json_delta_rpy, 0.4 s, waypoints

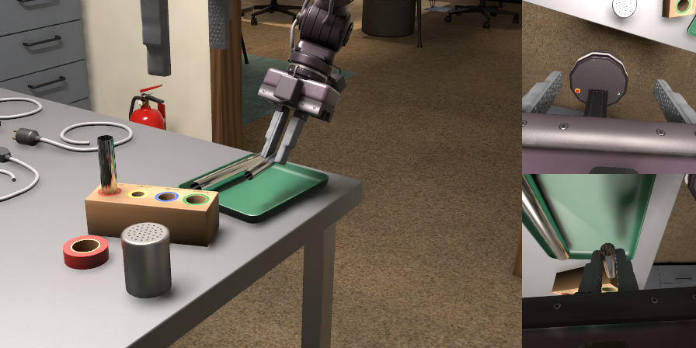R 558 -379 74, 19 48 -86, -97 21 -9, 15. L 510 -49 312, 0 0 -100, 0 -100 0, 110. Camera 154 575 482, 38 -84 -39, -91 -41 0

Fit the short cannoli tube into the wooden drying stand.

{"right": {"position": {"x": 44.0, "y": 55.9, "z": 44.0}, "rotation": {"roll": -24.8, "pitch": -6.6, "yaw": 25.0}, "grip": 0.00}, "left": {"position": {"x": 0.7, "y": 1.2, "z": -0.4}, "rotation": {"roll": -0.1, "pitch": -0.1, "yaw": 0.0}}}
